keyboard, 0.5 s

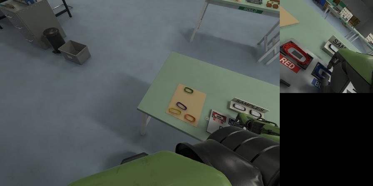R 596 741 246, 8 100 -4, 48 0 88, 18, tips 17 24 107, 17 70 108, 6 45 65, -10 42 57. Base. Camera 752, 0 84 54, 100 0 0

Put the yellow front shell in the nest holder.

> z9 thumb -1 -6 0 index -1 6 0 middle 0 -1 8 ring 0 -1 5
